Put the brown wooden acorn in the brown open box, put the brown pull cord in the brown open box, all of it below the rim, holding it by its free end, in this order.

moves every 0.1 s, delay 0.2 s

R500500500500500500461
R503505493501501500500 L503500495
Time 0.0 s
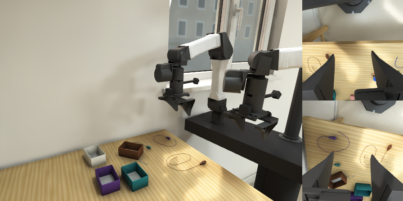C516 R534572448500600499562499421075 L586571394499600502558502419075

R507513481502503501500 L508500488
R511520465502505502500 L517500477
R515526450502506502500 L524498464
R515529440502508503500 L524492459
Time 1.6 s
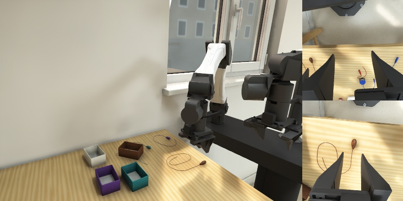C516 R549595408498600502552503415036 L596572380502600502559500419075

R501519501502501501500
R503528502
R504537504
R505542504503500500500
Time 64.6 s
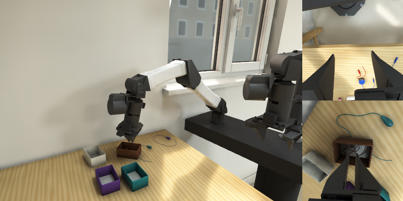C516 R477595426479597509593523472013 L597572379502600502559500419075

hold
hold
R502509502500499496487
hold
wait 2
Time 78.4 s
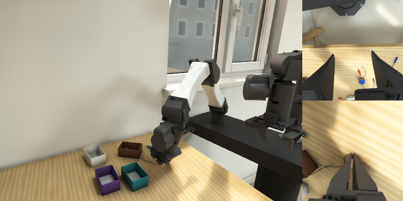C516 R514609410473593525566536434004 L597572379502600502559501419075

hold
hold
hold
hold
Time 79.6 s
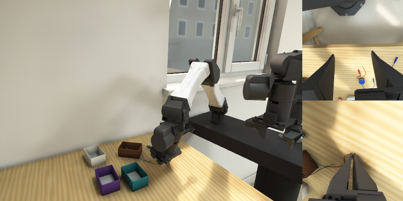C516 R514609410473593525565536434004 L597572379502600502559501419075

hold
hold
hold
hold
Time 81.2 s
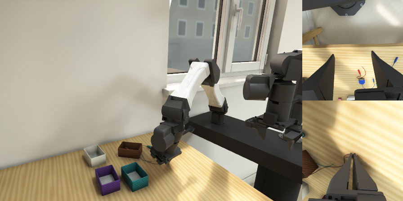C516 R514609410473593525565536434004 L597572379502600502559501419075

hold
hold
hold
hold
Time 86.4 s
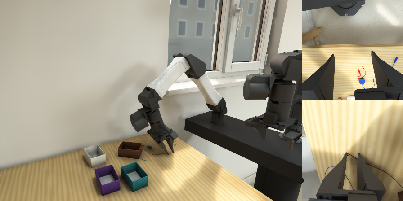C516 R521609426530594516415534460022 L597572379501600502559501419075

hold
hold
hold
hold
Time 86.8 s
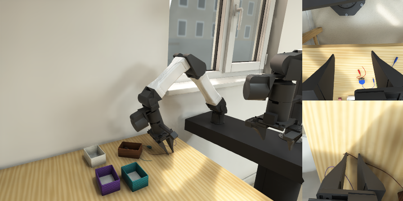C516 R521609426530594516415534460022 L597572379501600502559501419075

hold
hold
hold
hold
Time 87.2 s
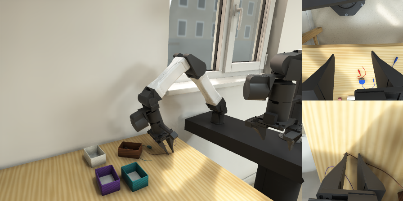C516 R521609426530594516415534460022 L597572379501600502559501419075

hold
hold
hold
hold
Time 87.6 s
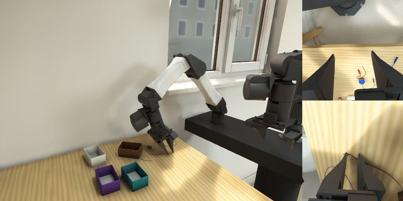C516 R521609426530594516415534460022 L597572379501600502559501419075

hold
hold
hold
hold
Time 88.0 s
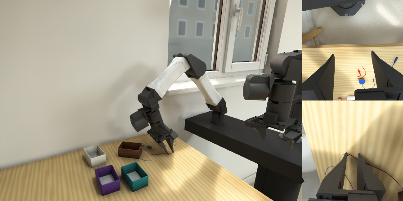C516 R521609426530594516415534460022 L597572379501600502559501419075

hold
hold
hold
hold
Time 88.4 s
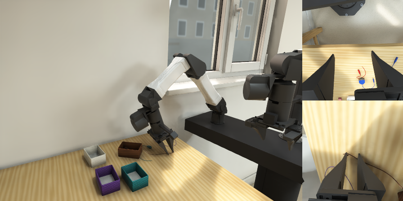C516 R521609426530594516415534460022 L597572379501600502559501419075

hold
hold
hold
hold
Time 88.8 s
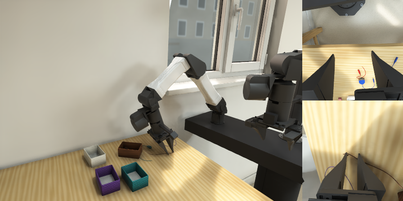C516 R521609426530594516415534460022 L597572379501600502559501419075

hold
hold
hold
hold
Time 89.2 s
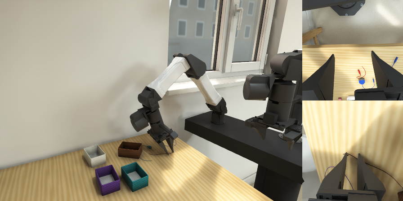C516 R521609426530594516415534460022 L597572379501600502559501419075

hold
hold
hold
hold
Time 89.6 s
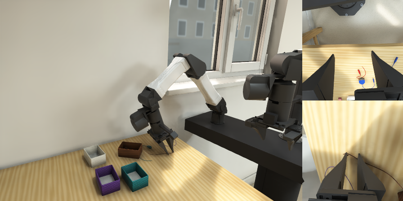C516 R521609426530594516415534460022 L597572379501600502559501419075

hold
hold
hold
hold
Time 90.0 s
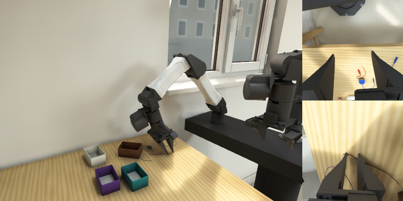C516 R521609426530594516415534460022 L597572379501600502559501419075

hold
hold
hold
hold
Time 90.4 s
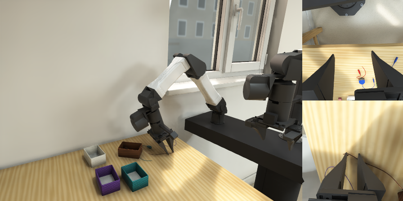C516 R521609426530594516415534460022 L597572379501600502559501419075

hold
hold
hold
hold
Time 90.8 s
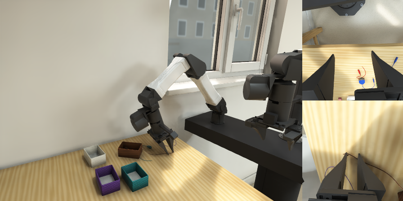C516 R521609426530594516415534460022 L597572379501600502559501419075

hold
hold
hold
hold
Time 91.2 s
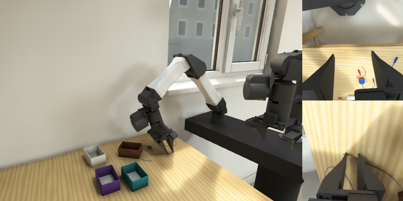C516 R521609426530594516415534460022 L597572379501600502559501419075

hold
hold
hold
hold
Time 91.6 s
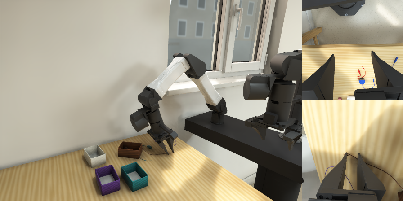C516 R521609426530594516415534460022 L597572379501600502559501419075

hold
hold
hold
hold
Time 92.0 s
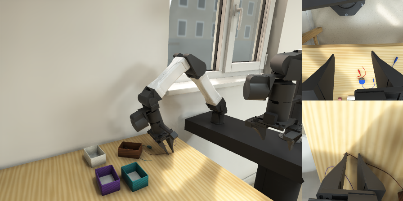C516 R521609426530594516415534460022 L597572379501600502559501419075

hold
hold
hold
hold
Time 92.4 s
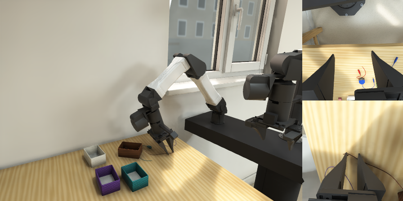C516 R521609426530594516415534460022 L597572379501600502559501419075

hold
hold
hold
hold
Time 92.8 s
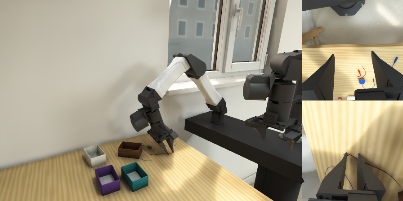C516 R521609426530594516415534460022 L597572379501600502559501419075

R501489501498507500500
R504484505499511499500
R499482508498516501500
R492483509497519503500
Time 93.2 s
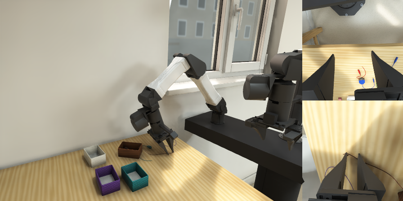C516 R521609426530594516415534461022 L597572379501600502559501419075

R489489509496520504500
R490499508496520504500
R496511505497516502500
R500519501498511500500
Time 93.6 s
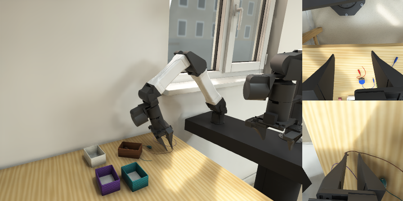C516 R520606430532594512410534473022 L597572379501600502559501419075

R499516497
hold
R498511496498504501500
R498511496
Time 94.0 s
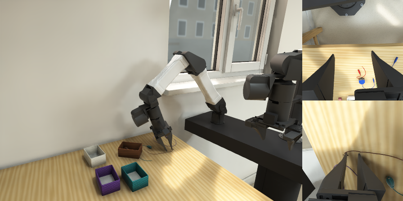C516 R520609432533594509408535481022 L597572379501600502559501419075

hold
hold
hold
hold
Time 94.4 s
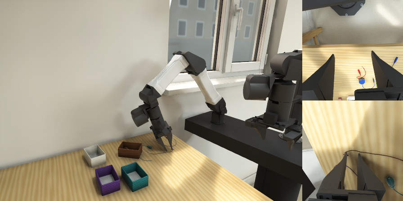C516 R520609432534594509408535481022 L597572379501600502559501419075

hold
hold
hold
hold
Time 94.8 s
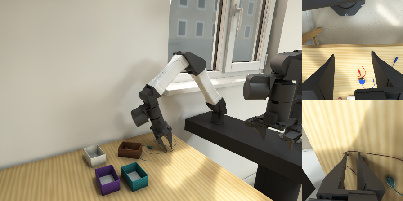C516 R520609432534594509408535482022 L597572379501600502559501419075

hold
hold
hold
hold
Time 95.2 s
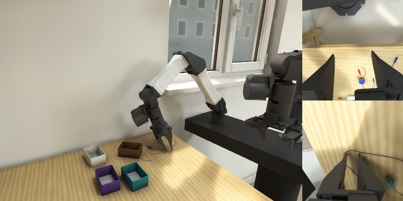C516 R520609432534594509408535482022 L597572379501600502559501419075

hold
hold
hold
hold
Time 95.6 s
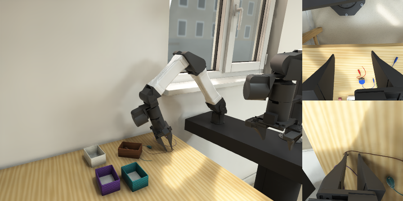C516 R520609432534594509408535482022 L597572379501600502559501419075

hold
hold
hold
hold
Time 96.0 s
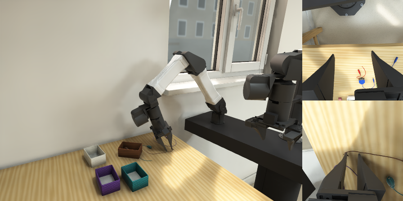C516 R520609432534594509408535482022 L597572379501600502559501419075

hold
hold
hold
hold
